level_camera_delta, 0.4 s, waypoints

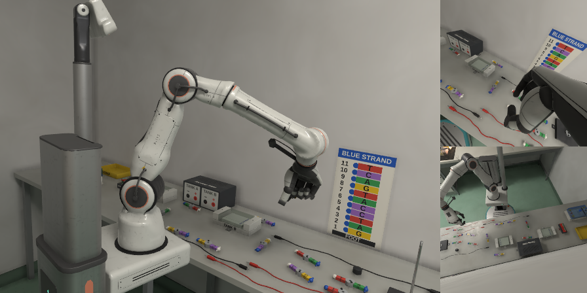R 258 430 1133, -27 96 9, 49 6 87, 13, tips 24 42 155, 24 91 157, 9 62 105, -14 57 94, -30 56 85. Base. Camera 720, 1 21 98, 100 -7 0

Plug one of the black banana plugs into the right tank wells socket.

R534503600503498502495t500502499i500497499m500500499r500500499l500499500
